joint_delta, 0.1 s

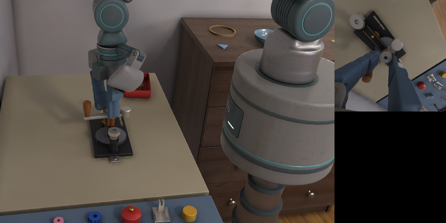R joints -11 35 114 7 33 -35, 505 111 100, -4 5 -100, -65 76 7, 27. Torso joints 257. Base. Camera 523 991 652, -15 -84 -52, -99 11 10

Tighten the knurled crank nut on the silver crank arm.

R505499502512481764492 B500500500
